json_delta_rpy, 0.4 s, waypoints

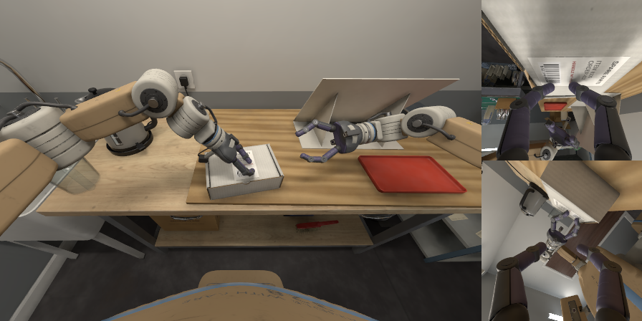R 443 -181 167, -7 98 -19, -83 -16 -53, 49, tips 0 -33 146, 0 33 147. L 421 -29 100, 12 -59 -80, 98 19 1, 22, tips 0 20 146, 0 -19 146. Base. Head 0 48. Camera 99 -2 483, 67 0 -75, 0 -100 0

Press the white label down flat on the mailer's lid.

{"right": {"position": {"x": -0.2, "y": 0.2, "z": 0.3}, "thumb": {"thumb_x": 0.0, "thumb_y": -0.1, "thumb_z": 0.0}, "index": {"index_x": 0.0, "index_y": 0.5, "index_z": -0.4}}, "left": {"position": {"x": -3.8, "y": 19.5, "z": 8.8}, "rotation": {"roll": 0.0, "pitch": 0.4, "yaw": 0.0}, "thumb": {"thumb_x": 0.0, "thumb_y": 0.3, "thumb_z": -0.2}, "index": {"index_x": 0.0, "index_y": -0.2, "index_z": 0.4}}, "head": {"pan": 0.1, "tilt": -0.1}}
